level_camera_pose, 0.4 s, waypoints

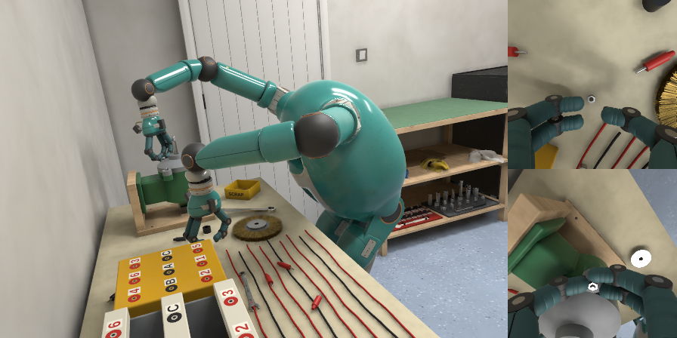R -344 299 1190, 10 99 -8, 38 4 92, 5, tips 0 -13 129, 12 4 127, -12 15 131. L -164 452 856, 0 100 0, 77 0 64, 18, tips 0 18 129, 12 -17 131, -12 -17 131. Base. Camera 1282, -3 29 96, 99 12 0
R414575548510599492538504592005t500500500i500500500m500500500 L459613464500600500577500564018t500500500i500500500m500500500 B500500500

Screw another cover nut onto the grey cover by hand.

R414575548510599492538504592017t500494501i500510503m500501500
